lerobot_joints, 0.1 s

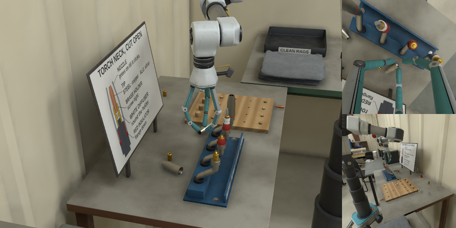R joints 71 40 -90 121 71 -87 21, 469 -88 168, 0 1 -100, 49 87 1, 21, tips 0 -18 198, 13 8 198, -14 8 198. Torso joints 503. Base. Camera 831 1052 869, -20 -86 -48, -97 24 -2
{"j1.pos": 70.5, "j2.pos": 40.0, "j3.pos": -89.6, "j4.pos": 121.0, "j5.pos": 70.8, "j6.pos": -86.7, "j7.pos": 20.6, "grip.pos": 12, "thumb_x.pos": 0.0, "thumb_y.pos": -17.9, "thumb_z.pos": 198.4, "index_x.pos": 13.4, "index_y.pos": 7.7, "index_z.pos": 198.3, "middle_x.pos": -14.4, "middle_y.pos": 8.4, "middle_z.pos": 198.4, "t1.pos": 503.5, "forward.pos": 0.0, "left.pos": 0.0, "turn_left.pos": 0.0}

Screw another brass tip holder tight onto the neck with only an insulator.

{"j1.pos": 68.4, "j2.pos": 41.4, "j3.pos": -90.8, "j4.pos": 112.8, "j5.pos": 68.8, "j6.pos": -82.6, "j7.pos": 12.1, "grip.pos": 10, "thumb_x.pos": 0.0, "thumb_y.pos": -18.3, "thumb_z.pos": 198.4, "index_x.pos": 13.2, "index_y.pos": 7.6, "index_z.pos": 198.3, "middle_x.pos": -14.3, "middle_y.pos": 8.2, "middle_z.pos": 198.3, "t1.pos": 503.4, "forward.pos": 0.1, "left.pos": 0.1, "turn_left.pos": 0.0}
